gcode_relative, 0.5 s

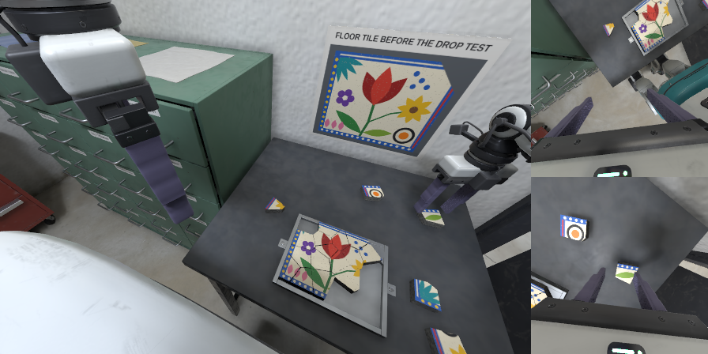R 616 -261 58, -2 0 -100, 40 -92 -1, 65. L 250 240 308, 0 0 -100, -44 -90 0, 128. Base. Camera 143 33 500, 63 29 -72, 41 -91 0

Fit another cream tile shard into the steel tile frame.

T1 G91 G1 X10.3 Y-11.5 Z-7.4 A0.3 B-0.8 C-12.9 S65.3
